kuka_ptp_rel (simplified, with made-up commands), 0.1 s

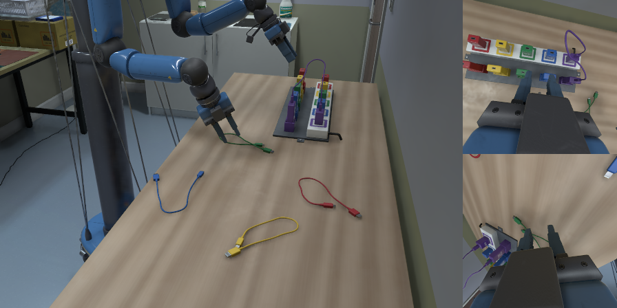R joints 19 -9 104 19 -77 44, 450 -266 928, 39 21 -90, -81 -39 -44, 33. L joints -16 6 110 -9 -80 14, 578 109 1071, 60 -1 -80, -2 -100 0, 34. Torso joints 835. Base. Camera 725 -1372 1478, -21 85 -48, 97 24 0

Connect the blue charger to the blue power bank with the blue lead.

R: PTP_REL {A1 3.24, A2 1.59, A3 -1.86, A4 1.92, A5 -3.59, A6 -0.30}
